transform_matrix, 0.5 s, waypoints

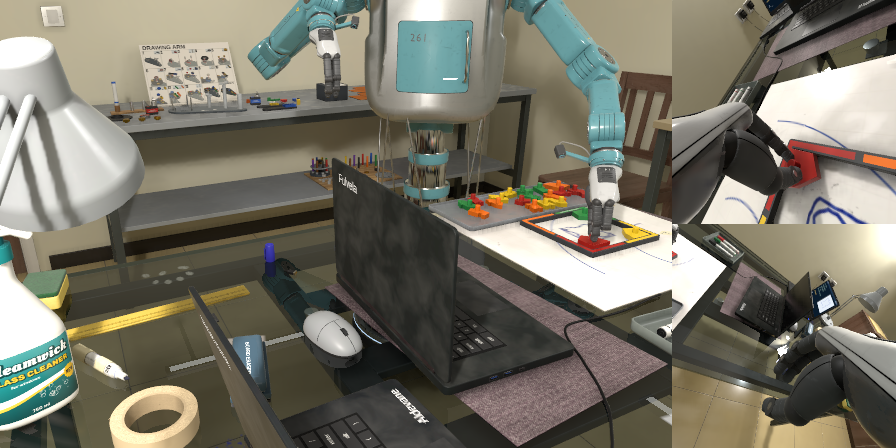R 439 -230 290, 0 0 -100, 97 26 0, 31, tips 15 24 124, 24 70 125, 6 70 125. L 607 345 34, 2 0 -100, -100 5 -2, 3, tips 15 -33 124, 16 -56 126, 7 -44 71. Base. Camera 1711 6 469, -91 -16 -37, -17 99 -1
right matrix: -0.256 0.967 -0.001 0.439 0.967 0.256 0.000 -0.230 0.000 -0.001 -1.000 0.290; gripper: 0.031; thumb: 0.015 0.024 0.124; index: 0.024 0.070 0.125; middle: 0.006 0.070 0.125
left matrix: -0.049 -0.999 0.017 0.607 -0.999 0.049 0.004 0.345 -0.004 -0.017 -1.000 0.034; gripper: 0.003; thumb: 0.015 -0.033 0.124; index: 0.016 -0.056 0.126; middle: 0.007 -0.044 0.071
base: 0.000 0.000 0.000

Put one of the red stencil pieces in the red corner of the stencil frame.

right matrix: -0.253 0.968 -0.004 0.439 0.968 0.253 -0.002 -0.230 -0.001 -0.004 -1.000 0.290; gripper: 0.032
left matrix: -0.050 -0.999 0.018 0.610 -0.999 0.050 0.004 0.344 -0.004 -0.018 -1.000 0.027; gripper: 0.000; thumb: 0.015 -0.035 0.124; index: 0.016 -0.054 0.126; middle: 0.006 -0.044 0.071
